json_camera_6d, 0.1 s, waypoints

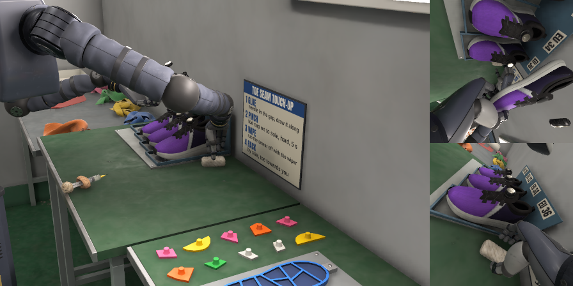R -10 30 1657, -1 94 35, -14 -34 93, 56, tips 15 11 125, 21 82 126, 4 83 126, -12 83 122, -28 85 110. L -181 -183 1646, 89 -25 -38, -32 -94 -14, 17, tips 15 -32 123, 20 -65 125, 3 -62 124, -12 -59 121, -28 -62 109. Base. Camera 1504, 0 -94 -34
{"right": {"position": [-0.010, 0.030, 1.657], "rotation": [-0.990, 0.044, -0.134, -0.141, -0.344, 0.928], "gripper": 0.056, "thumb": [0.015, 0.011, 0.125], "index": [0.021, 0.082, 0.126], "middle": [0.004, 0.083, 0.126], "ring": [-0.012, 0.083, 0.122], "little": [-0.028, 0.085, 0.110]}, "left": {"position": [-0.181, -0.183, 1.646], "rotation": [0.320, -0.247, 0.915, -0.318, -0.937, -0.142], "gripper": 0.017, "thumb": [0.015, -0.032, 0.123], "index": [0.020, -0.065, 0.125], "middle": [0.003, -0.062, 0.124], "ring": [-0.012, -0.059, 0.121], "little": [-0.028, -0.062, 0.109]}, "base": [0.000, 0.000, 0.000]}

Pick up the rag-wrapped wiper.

{"right": {"position": [-0.010, 0.052, 1.664], "rotation": [-0.988, 0.055, -0.144, -0.154, -0.340, 0.928], "gripper": 0.056, "thumb": [0.015, 0.011, 0.125], "index": [0.021, 0.083, 0.126], "middle": [0.004, 0.083, 0.126], "ring": [-0.012, 0.083, 0.122], "little": [-0.028, 0.085, 0.110]}, "left": {"position": [-0.181, -0.183, 1.645], "rotation": [0.312, -0.255, 0.915, -0.321, -0.935, -0.151], "gripper": 0.003, "thumb": [0.011, -0.055, 0.114], "index": [0.021, -0.047, 0.118], "middle": [0.004, -0.050, 0.118], "ring": [-0.012, -0.058, 0.120], "little": [-0.028, -0.063, 0.109]}, "base": [0.000, 0.000, -0.001]}
